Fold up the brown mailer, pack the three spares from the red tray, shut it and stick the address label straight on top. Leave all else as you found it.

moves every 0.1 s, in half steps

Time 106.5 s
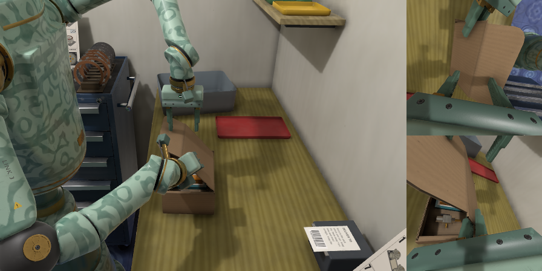C530 R501637445539550578576435503006e434605346 L490620467504600500400504503064e461520516

L494564504500500478500e514542507
L509564500502500474497e518556504
L514556498500500478500e516556503
R498496499503502499500 L512548495500502482500e514556507
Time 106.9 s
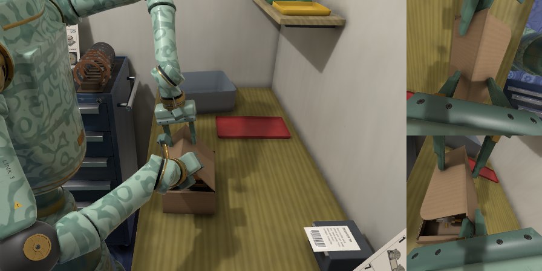C530 R501637445539550578576435503006e434605346 L490631467518598500402518502060e464529518

R491504500502500483500 L503538495499502484500e509578536
R481512502502500465510 L490536497500500482492e504602555
R478518505501500456507 L486538502500498478500e496616558
R479526503501500453500 L484538501500500478494e490610544
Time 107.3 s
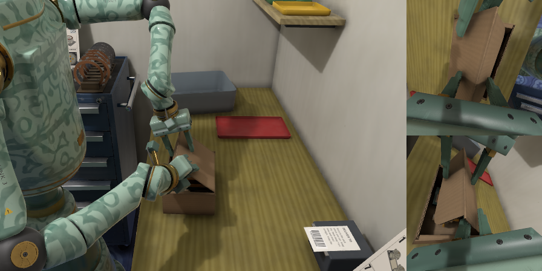C530 R498640445548541577562422503013e426609346 L489639466533595499406533503054e465547526

R482528500501500453500 L484534501499500484500e489584528
R487526496501500458504 L483528498500500491500e491556513
R492514471502500474500 L486520493e495534502
R496502458 L491510491
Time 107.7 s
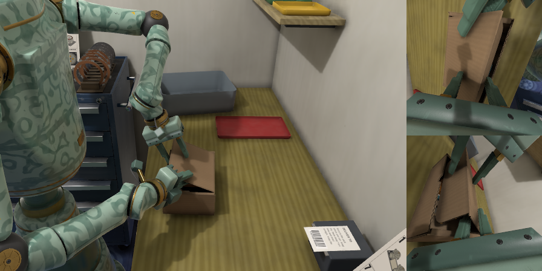C530 R495645444558526577538407503017e418613347 L486645466541591499409541502049e463560530

R499498470 L495504493500500500500
hold
hold
R499500502 L499500502500500500500
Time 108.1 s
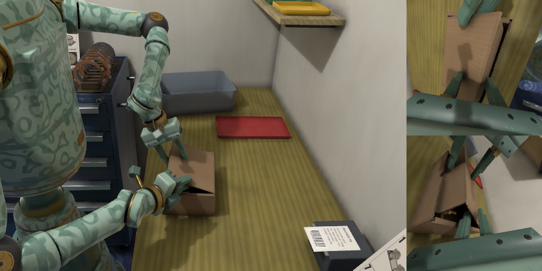C530 R495645440558526577537407503017e418611344 L486645465541591499409541502049e463561529

hold
hold
L500500500
hold
R500498500500500500512 L500500500500500500504
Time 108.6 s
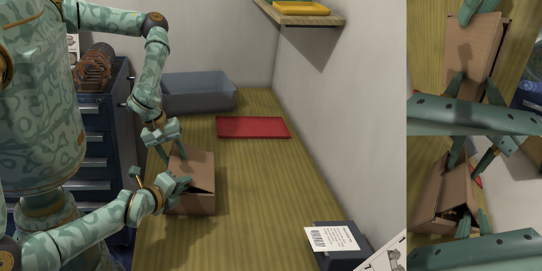C530 R495645440558526577537407503017e418611344 L486645465541591499409541502049e463561529

R508490466 L497506496500500504500
R520480418500498500507 L494514495500500513500
R537478402513504511500 L488522492500500522500
R551484418530512526500 L485528490502500528507
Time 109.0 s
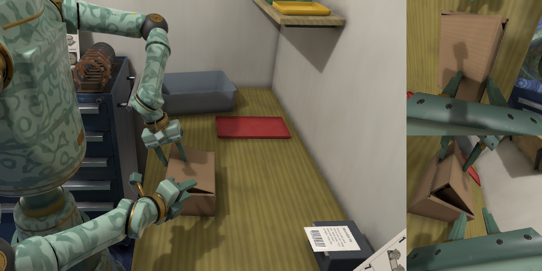C530 R498642429558526578538407503035e423600334 L485647464536593499407536502053e463562529

R555492447544520537500 L486528493500500527500
R557498466553524546500 L490526497499500524500
R557502475558528549500 L493520501500500518500
R557504475560528550500 L496516500500500513500
